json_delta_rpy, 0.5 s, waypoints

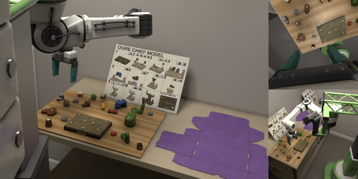R 676 18 1073, -4 5 -100, -53 -85 -2, 94. Base. Camera -626 -253 1651, 90 -3 -43, 0 -100 7

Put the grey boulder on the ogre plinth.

{"arm": {"position": {"x": 11.4, "y": -4.0, "z": -3.6}, "rotation": {"roll": -3.0, "pitch": -2.4, "yaw": -1.3}}, "base": {"forward": 0.2, "left": -0.2, "turn_left": 0.0}}
